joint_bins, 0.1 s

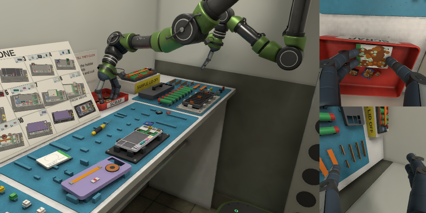R joints 0 -8 130 0 -112 0, 502 -220 177, 76 0 -64, 64 0 76, 126, tips 0 -75 146, 12 74 147, -12 74 147. L joints -5 39 42 -40 -85 -82, 681 241 24, 0 0 -100, 3 100 0, 52, tips 0 34 145, 12 -34 147, -12 -34 147. Torso joints 685. Base. Camera -71 1110 425, 47 -81 -35, -86 -52 6

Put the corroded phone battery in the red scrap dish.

128 128 128 128 128 128 255 128 128 128 128 128 128 128 128 128 128 128 128 128 128 128 75 128 128 128 128 128 128 128 128 128 128 128 128 128
